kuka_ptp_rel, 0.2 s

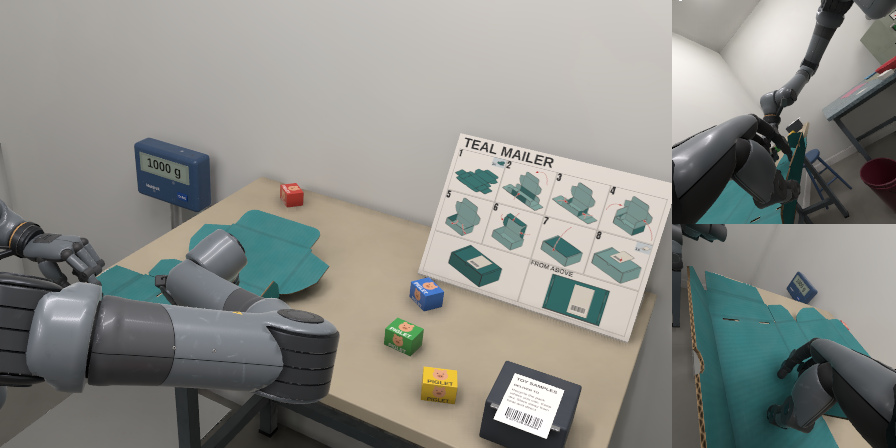R joints 54 60 -74 114 46 -44 39, 556 -77 19, 0 0 -100, 77 64 0, 24, tips 17 18 123, 26 73 125, 6 44 74, -13 41 66. L joints -2 33 -4 120 101 -69 -59, 446 97 73, 10 -64 -77, -14 75 -64, 24, tips 16 -19 123, 26 -74 125, 6 -44 75, -13 -40 67. Torso joints 624. Base. Camera -275 -765 801, 78 41 -48, 49 -87 5

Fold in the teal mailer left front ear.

R: PTP_REL {A1 -0.06, A2 0.29, A3 0.06, A4 0.41, A5 -0.15, A6 -0.04, A7 0.17}
R: GRIP(24.4)
L: PTP_REL {A1 5.06, A2 -0.37, A3 -0.30, A4 -4.88, A5 0.95, A6 -1.44, A7 -0.61}
L: GRIP(23.8)
